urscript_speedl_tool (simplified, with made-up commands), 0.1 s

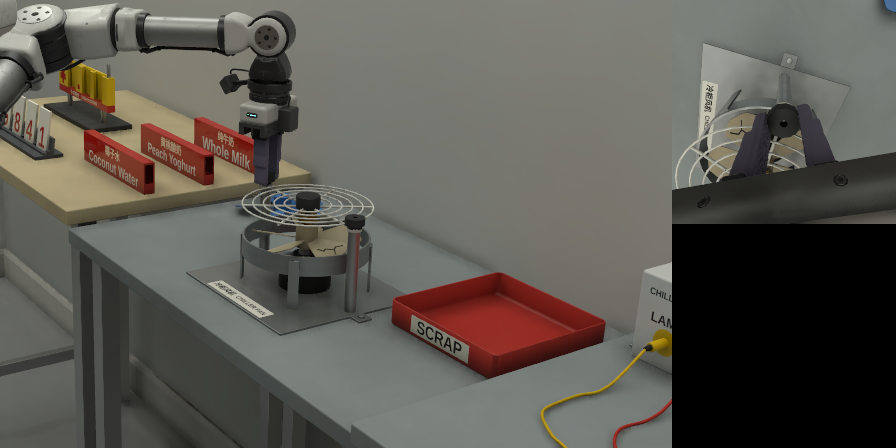R -85 515 1718, 0 100 0, 41 1 91, 27. Camera 667, 2 33 94, 100 -5 0

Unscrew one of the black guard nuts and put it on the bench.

speedl(in_tool([0.000, 0.001, 0.000, 0.00, 0.00, 0.00]), a=5)
rq_move(166)
